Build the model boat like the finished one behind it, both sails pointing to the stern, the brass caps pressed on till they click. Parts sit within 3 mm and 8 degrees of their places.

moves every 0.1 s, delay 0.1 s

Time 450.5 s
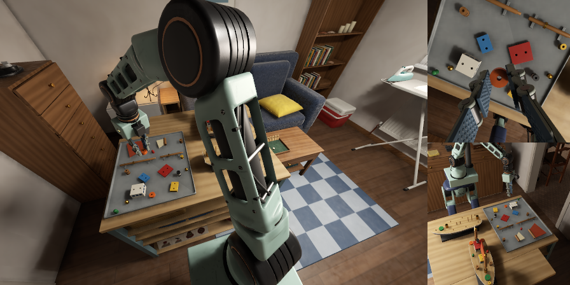C545 R428615357487599510559500581025e501511300 E484545

R548504526500505500500e521495503
R549507526500506499500
R548510526500505499500
R547513525500504500500
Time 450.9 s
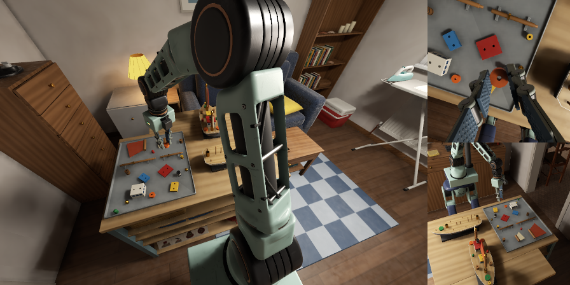C545 R449618368487599510565500576025e509510301 E484545

R547515525500505500500
R547518525500504500500
R546520524500503499500
R545523524
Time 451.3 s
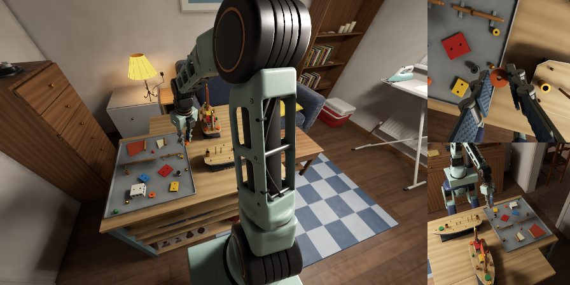C545 R469626379488599511569501572025e515511306 E484545

R544526523500502500500
R540529521501501500500
R536531519
R524529513
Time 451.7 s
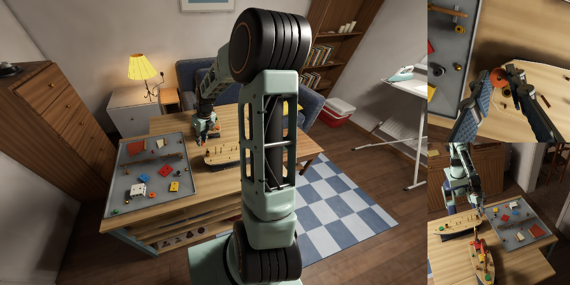C545 R486638388488599511570501571025e520516315 E484545

R513525507
R504514502
hold
hold
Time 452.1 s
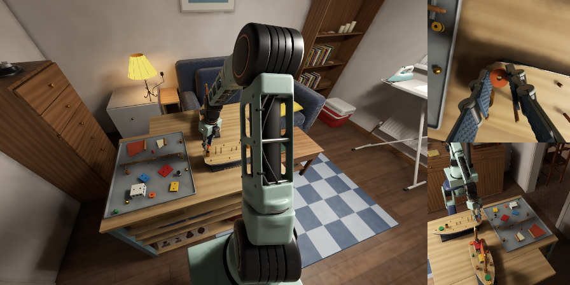C545 R490645390488599511570500571025e521519319 E484545

R500500500
hold
R500503500500500501500
R500505500500500502500
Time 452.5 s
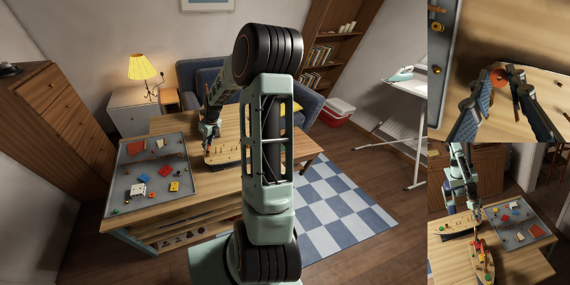C545 R490646390488599512570500571025e521519319 E484545

R500506500500500502500
R500506500
R500507499
R500507500
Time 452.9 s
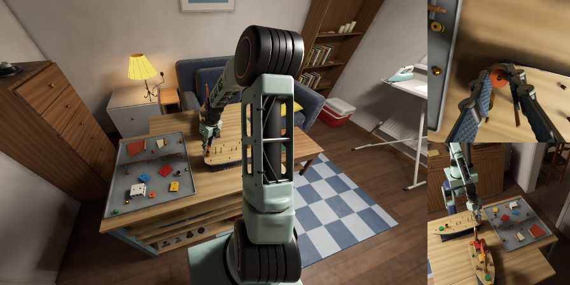C545 R490648390486598512570502571025e522520321 E484545

R500507500
R500506500
R501504500
hold
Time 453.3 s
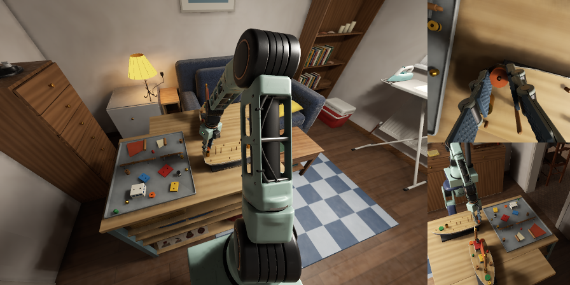C545 R490651390486598512570502571025e522521322 E484545

hold
hold
R500500500500500500511
hold
hold
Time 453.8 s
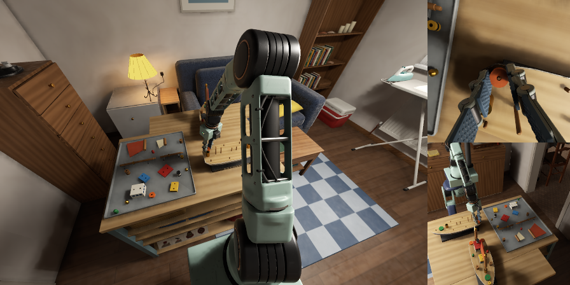C545 R490651390486598512570502571031e522521322 E484545

hold
hold
hold
R499491500
R497482499
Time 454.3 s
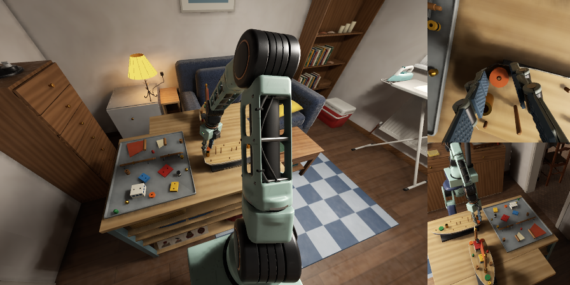C545 R490651390486598511570502571036e522521322 E484545

R488473495499499500500
R476470490499498499503
R464475486499497498500
R456484483498497498506
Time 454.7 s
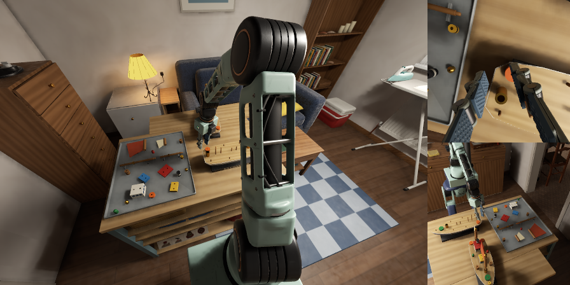C545 R480638386487599510568501573039e518516315 E484545

R453491482498497498500
R452495481498496498500
R452499480498495498503
R452503481498495498505
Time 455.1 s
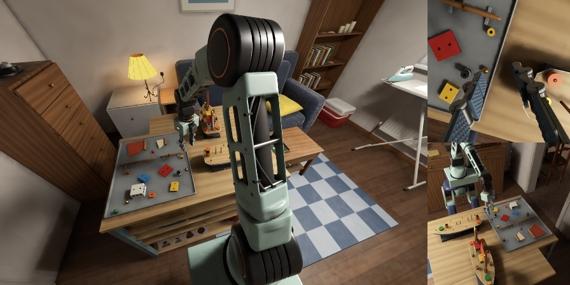C545 R463635379490599507565501576044e511516313 E484545

R451506481499496498500
R451507480499496498503
R453509480498495498500
R453511481498495498500
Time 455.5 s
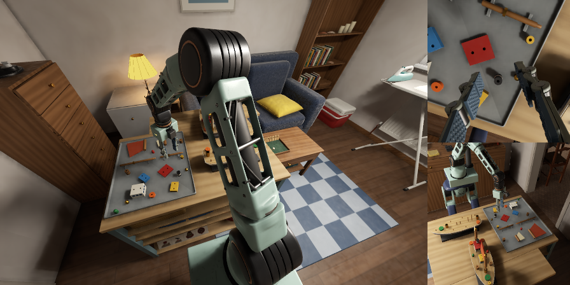C545 R442638370493600505559501580051e500519314 E484545

R453514482499496498500
R454516482499496498500
R456519482499496498500
R457522483499496498500
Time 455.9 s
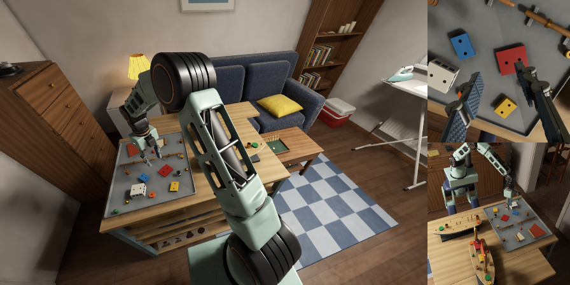C545 R422644362497600502554500584051e486527316 E484545

R461527484499497499500
R467531487499497499500
R479529492
R490524496
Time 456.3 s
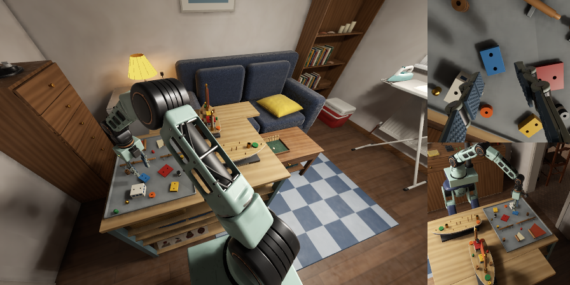C545 R406658355500600500550500587051e471542318 E484545

R498513499
hold
hold
hold
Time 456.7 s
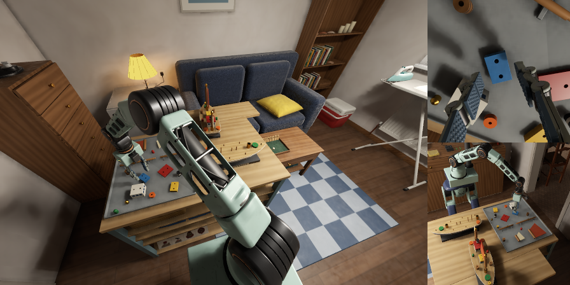C545 R405661355500600500550500587051e469543318 E484545

R500506501500499500500
R500513500
R500521500
R500523500
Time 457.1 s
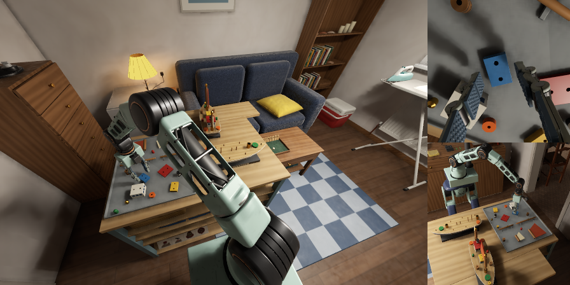C545 R405665355499600500549500587051e469545319 E484545

R500517500
R500508500500500500500
hold
hold
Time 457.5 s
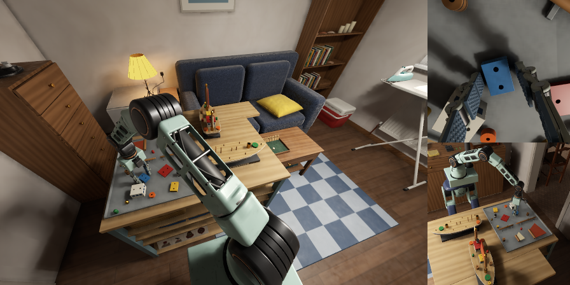C545 R405671355500600500549500587051e467549320 E484545

R500499500500500500460
R500499500500500500460
R500500500500500500460
R500500500500500500462
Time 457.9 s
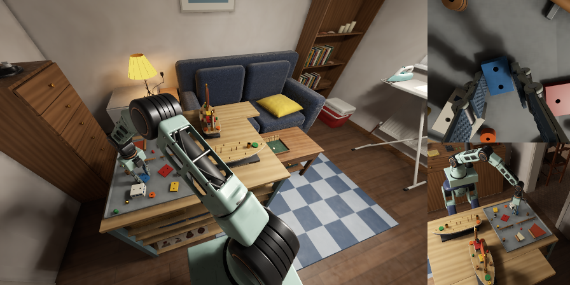C545 R405671355500600500549500587035e467549320 E484545

hold
hold
hold
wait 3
R500490500
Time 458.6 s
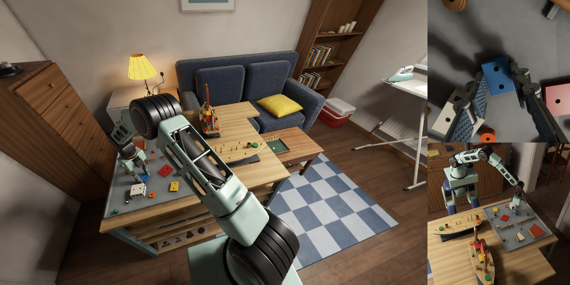C545 R405671355500600500549500587035e467549320 E484545

R501478500500499500500
R503464501500498500500
R505456502500497500500
R511450503499495500500
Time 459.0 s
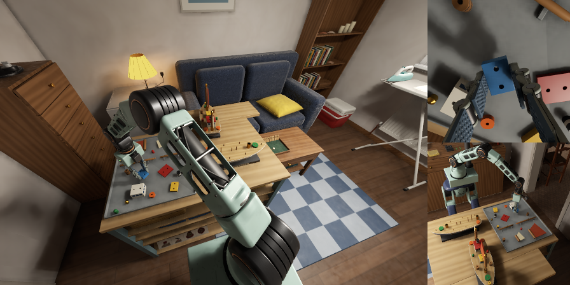C545 R406657355499600500547500588035e472541318 E484545

R517448505499494500500
R524450506500494499500
R529453508500494499500
R533458509500493499500
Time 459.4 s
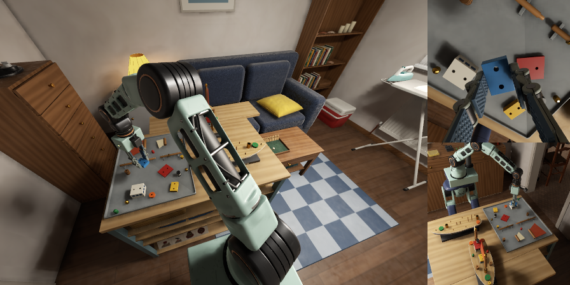C545 R416635358499600501539500592035e483528314 E484545

R538461511499492499500
R541466512499492499500
R544469513500492500500
R547474513500492500500
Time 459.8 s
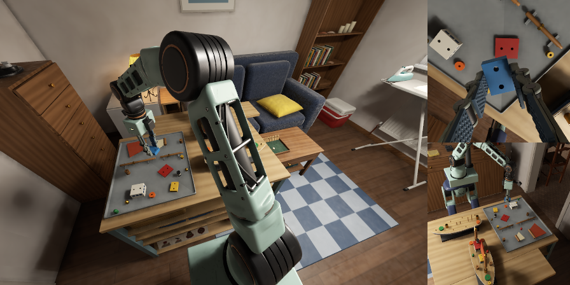C545 R430621362499600500529500596035e493520311 E484545

R550477513500492499500
R551481514499491499500
R552484515500491499500
R553488515500491499500
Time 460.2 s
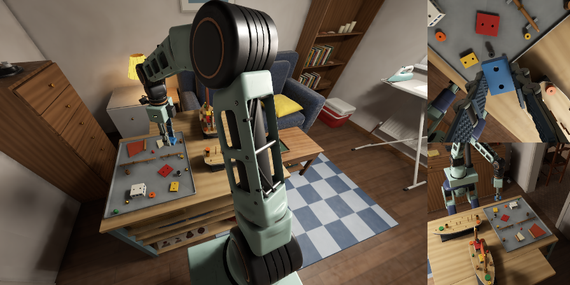C545 R455611369499600500514500599035e509512305 E484545

R553492514500491499500
R553495515500491499500
R554498515500491500500
R554501515500492500500
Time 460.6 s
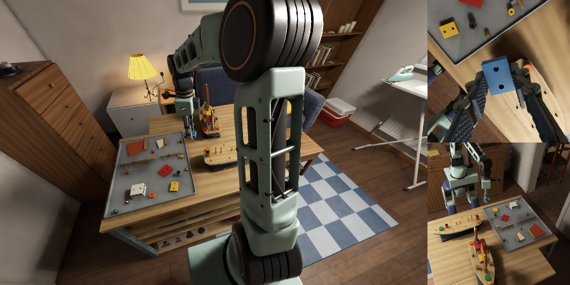C545 R475609375499600500502500600035e516509303 E484545

R554505515500492499500
R554508516500492499500
R553512515500492499500
R551518514500492499500
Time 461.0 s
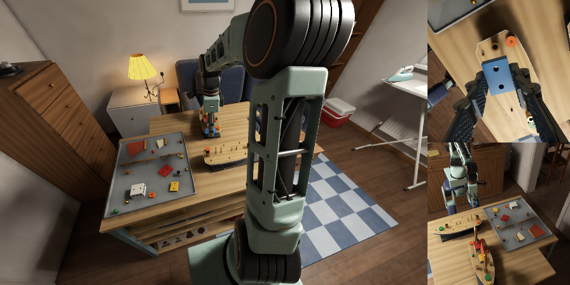C545 R501612383499600500489500599035e525509304 E484545

R549523513500493500500e520508513
R545528513500494500500
R541534512501494500500
R532540509501494499500
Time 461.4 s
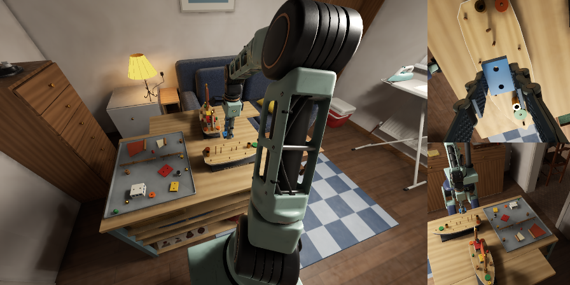C545 R520624388498600499479500598035e533514311 E484545

R525544506501495499500
R514539504
R506530502500499500500
R500516500500499500500
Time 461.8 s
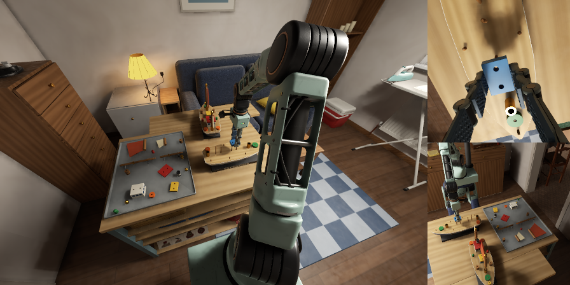C545 R528639390499600500474500597035e536518317 E484545

hold
hold
hold
R500502500
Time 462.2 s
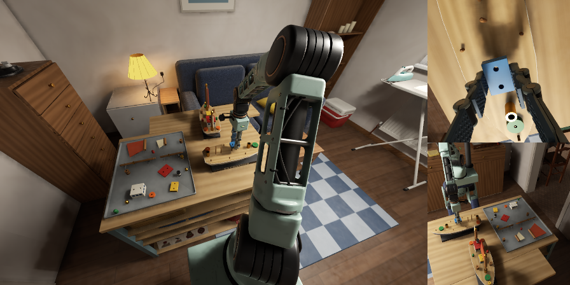C545 R528642390499600500473500596035e537520319 E484545

R500505500
R500506500499500501500
R500506500
R500506500500500500500
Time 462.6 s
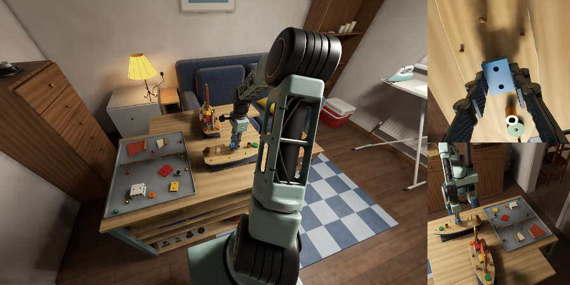C545 R528644390498600499474501596035e537521321 E484545

R500508499
R500510500
R500512500
R500510500
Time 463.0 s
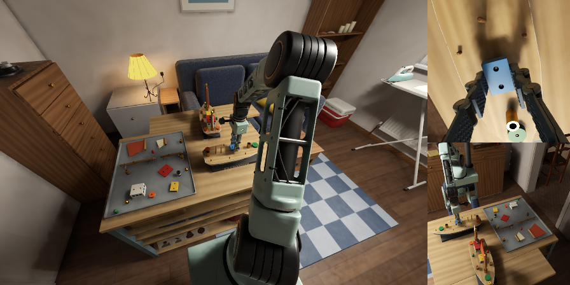C545 R528648390498600499473501596035e537523323 E484545

R500507500
R500505500
R500504500
hold
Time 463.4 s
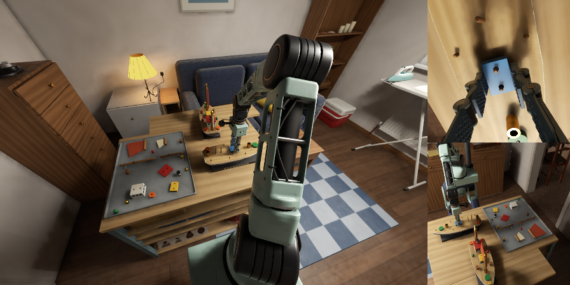C545 R527650390498600499473500596035e537524324 E484545

hold
hold
R500500500500500500510
R500500500500500500509
hold
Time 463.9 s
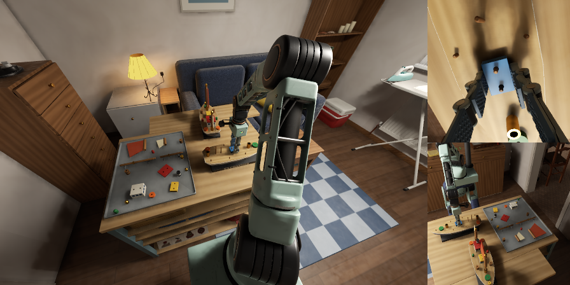C545 R528651390498600499473500596043e537524324 E484545

hold
hold
hold
R500491500
R498481500
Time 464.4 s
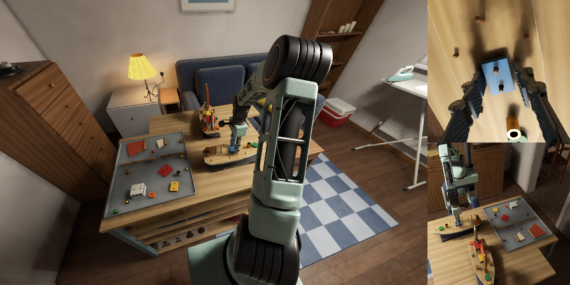C545 R528650390498600499473500596044e537524324 E484545

R489470498500501500500
R478466496500502501500
R465469494500503501500
R457477493499503501500
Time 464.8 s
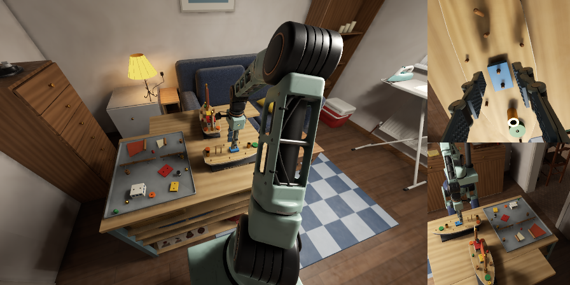C545 R519636389497600500476500597044e533517317 E484545

R450484492499504501500
R449489491499504501497
R448493491500504502500
R447495492500505502500
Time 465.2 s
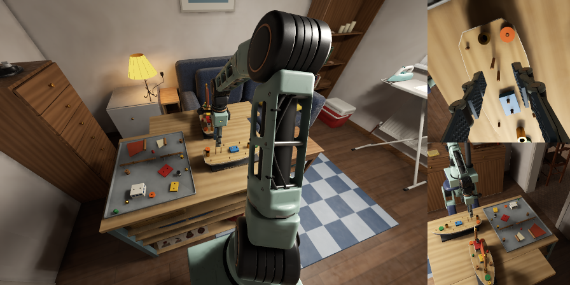C545 R500631385496600499481501598041e527516315 E484545

R448498491500505502500
R447499491500505502500
R448501491500506502500
R448502491499506502500
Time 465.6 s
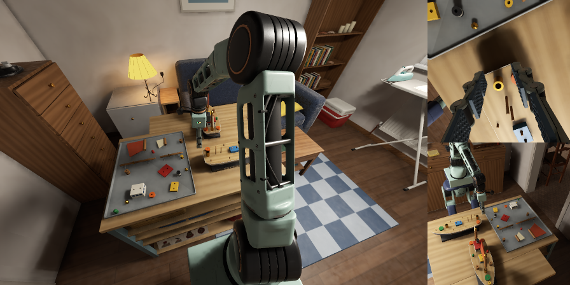C545 R477630381494600499489500599041e519516314 E484545

R448504491500505502497
R448505491500505502500
R447505491500506502500
R448506491500506502500
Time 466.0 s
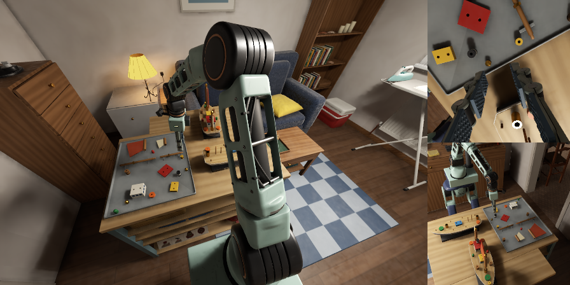C545 R454632377492600499498501600038e509518317 E484545

R449507491501505503500
R449508491501505503500
R448509491500506502500
R448510491500506502500
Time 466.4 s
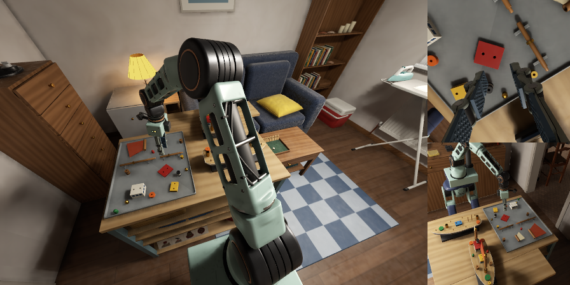C545 R432635373489599501506500600038e498523319 E484545

R449511491500505502500
R449512492501505502500
R449514492501505502500
R450515491501504502500
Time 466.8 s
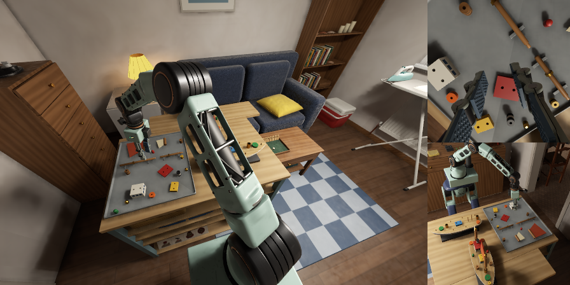C545 R408641368487599502515500599038e481535320 E484545

R450517491501504502500
R453519492501504502500
R456523493501503502500
R461526494501503502500
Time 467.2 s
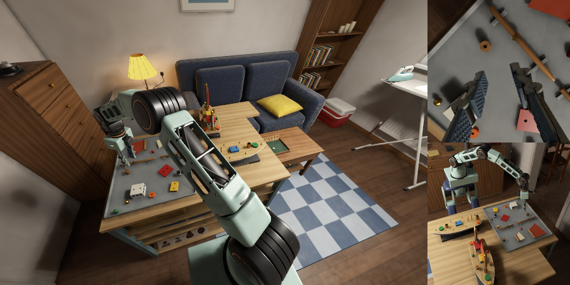C545 R387649365486599503521500598038e467548319 E484545

R473526495
R486523498
R495513500
R499504500500500501500
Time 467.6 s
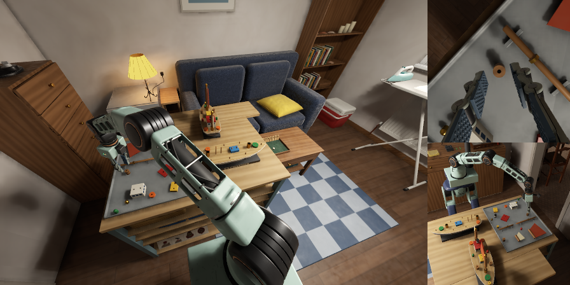C545 R379658363485599504522500597038e461557319 E484545

hold
hold
R500507500500501501500
R500513500
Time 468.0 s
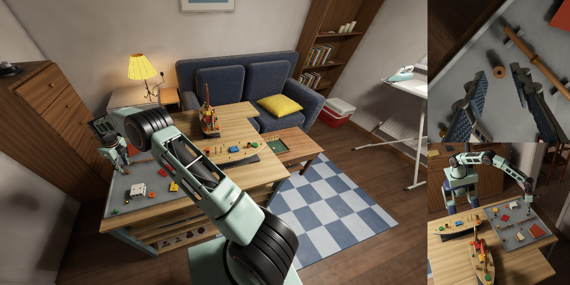C545 R379659363484599504523500597038e461558319 E484545

R500517500
R500517500
R500518500
R500516500
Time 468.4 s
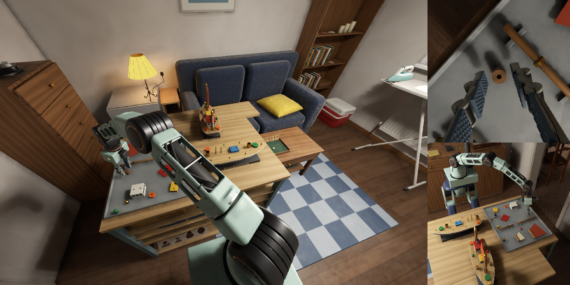C545 R379666363484599504523500597038e460561320 E484545

R500511500
R500505500
hold
hold
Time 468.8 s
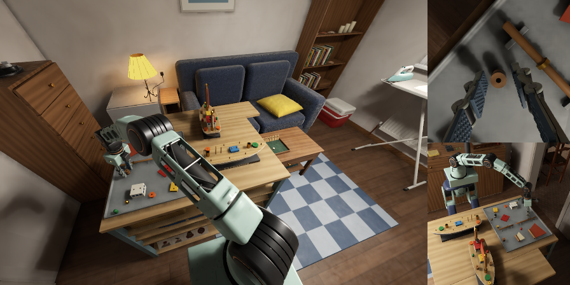C545 R379670363484599504523500597038e459563320 E484545

R500500500499500500462
hold
hold
hold
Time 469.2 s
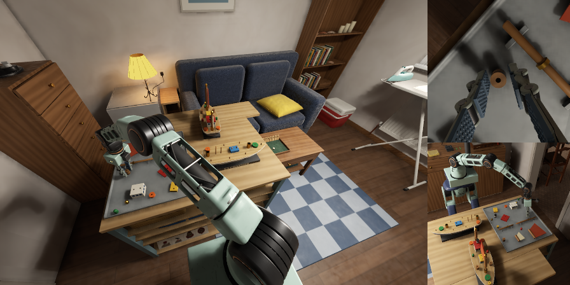C545 R379670363484599503523501597021e459564321 E484545

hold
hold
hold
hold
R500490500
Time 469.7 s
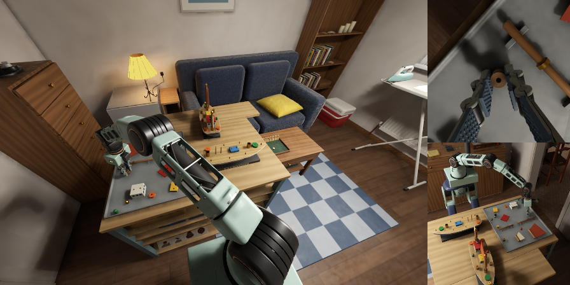C545 R379670363484599503523501597020e459564321 E484545

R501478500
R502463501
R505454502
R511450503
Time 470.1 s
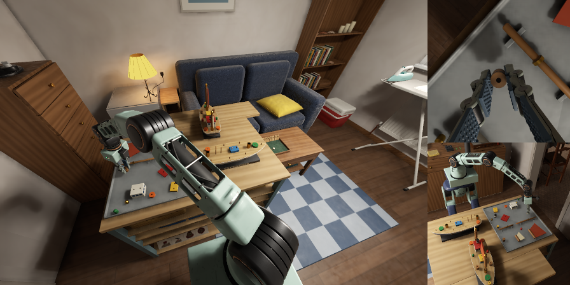C545 R380659363483599503523501597021e462555319 E484545

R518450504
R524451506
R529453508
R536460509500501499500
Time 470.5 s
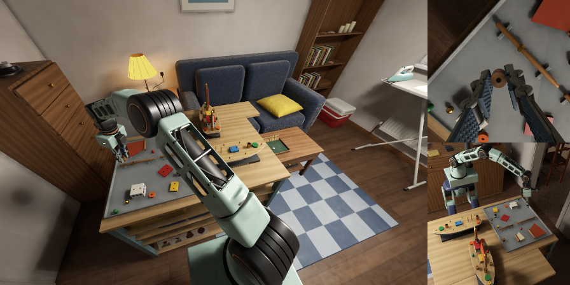C545 R388637366483599503523501597021e472540318 E484545

R541464510
R545470511499502499500
R548475513499503500500
R551481513499503500500
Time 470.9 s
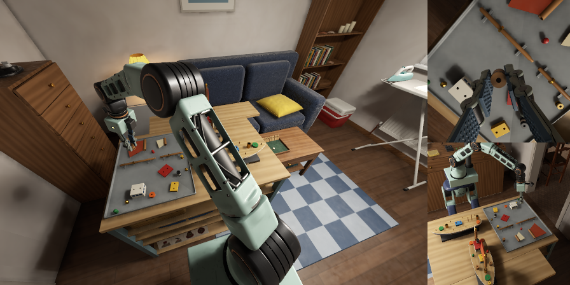C545 R403623369484599504525500597020e482530316 E484545

R552484513500503499500
R553488513500504499500
R553492514500504499500
R554495514500504499500
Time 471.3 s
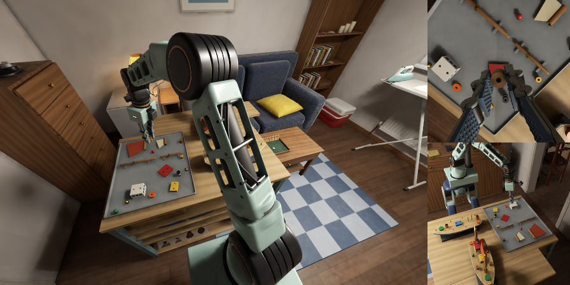C545 R429616376484599505531500595020e500518312 E484545

R554497514499504499500
R555499514499505499500
R555502514500505500500
R554504514500504500500
